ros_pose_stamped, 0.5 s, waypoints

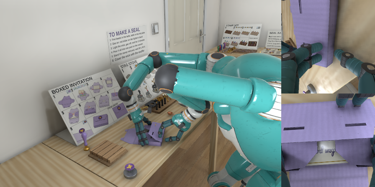R 462 -117 14, -40 13 -91, 28 96 2, 126, tips 0 -85 140, 12 78 144, -12 81 143. L 388 -60 30, 67 -19 -72, -69 20 -70, 21, tips 0 20 145, 12 -18 146, -12 -19 147. Base. Camera 503 808 607, -2 -93 -37, -100 5 -7
right_pose: {position: {x: 0.4619, y: -0.1166, z: 0.0142}, orientation: {x: -0.139, y: -0.967, z: -0.040, w: 0.211}}
right_gripper: {position: 0.1261}
right_thumb: {thumb_x: 0.0000, thumb_y: -0.0852, thumb_z: 0.1399}
right_index: {index_x: 0.0115, index_y: 0.0784, index_z: 0.1442}
right_middle: {middle_x: -0.0115, middle_y: 0.0808, middle_z: 0.1427}
left_pose: {position: {x: 0.3881, y: -0.0598, z: 0.0301}, orientation: {x: -0.558, y: 0.740, z: -0.298, w: 0.227}}
left_gripper: {position: 0.0212}
left_thumb: {thumb_x: 0.0000, thumb_y: 0.0200, thumb_z: 0.1454}
left_index: {index_x: 0.0115, index_y: -0.0180, index_z: 0.1464}
left_middle: {middle_x: -0.0115, middle_y: -0.0187, middle_z: 0.1466}
base: {forward: 0.0000, left: 0.0000, turn_left: 0.000}

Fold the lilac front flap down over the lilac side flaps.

right_pose: {position: {x: 0.4611, y: -0.1158, z: 0.0141}, orientation: {x: -0.139, y: -0.967, z: -0.038, w: 0.211}}
right_thumb: {thumb_x: 0.0000, thumb_y: -0.0784, thumb_z: 0.1429}
right_index: {index_x: 0.0115, index_y: 0.0760, index_z: 0.1450}
right_middle: {middle_x: -0.0115, middle_y: 0.0783, middle_z: 0.1436}
left_pose: {position: {x: 0.4032, y: -0.0625, z: 0.0336}, orientation: {x: -0.569, y: 0.755, z: -0.260, w: 0.199}}
left_gripper: {position: 0.0231}
left_thumb: {thumb_x: 0.0000, thumb_y: 0.0197, thumb_z: 0.1451}
left_index: {index_x: 0.0115, index_y: -0.0210, index_z: 0.1474}
left_middle: {middle_x: -0.0115, middle_y: -0.0185, middle_z: 0.1470}
base: {forward: -0.0001, left: 0.0000, turn_left: 0.000}
